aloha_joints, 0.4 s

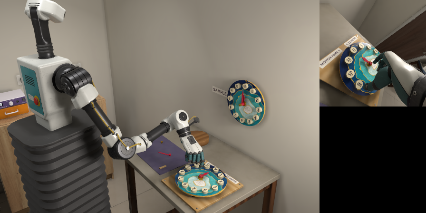R joints 10 25 87 -12 -104 88, 375 -498 895, -8 2 -100, -14 -99 -1, 50, tips 15 1 125, 15 88 123, 6 44 74, -10 40 67, -22 39 60. Torso joints 440. Base. Camera -584 -1231 1729, 65 64 -41, 69 -72 -4
[0.179, 0.443, 1.520, -0.210, -1.812, 1.542, 0.52, 0.015, 0.001, 0.125, 0.015, 0.088, 0.123, 0.006, 0.044, 0.074, -0.010, 0.040, 0.067, -0.022, 0.039, 0.060, 0.440, 0.000, 0.000, 0.000]

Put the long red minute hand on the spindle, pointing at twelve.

[0.050, 0.351, 1.699, -0.271, -1.567, 1.189, 0.30, 0.016, 0.015, 0.107, 0.017, 0.073, 0.107, 0.006, 0.044, 0.074, -0.010, 0.040, 0.066, -0.021, 0.039, 0.060, 0.440, 0.000, 0.000, 0.000]
